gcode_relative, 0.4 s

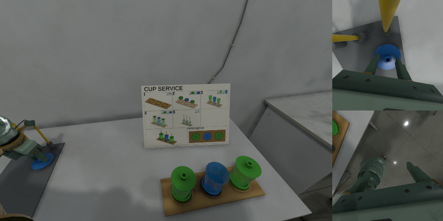R 324 -335 236, 0 -1 -100, -4 -100 1, 102. L 227 671 37, 14 2 -99, 25 -97 2, 45. Base. Head 27 37. Camera 182 40 540, 71 36 -60, 46 -89 0

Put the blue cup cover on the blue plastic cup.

T2 G91 G1 X0.8 Y-0.1 Z-5.4 A0.1 B-0.4 C0.0 S12.8
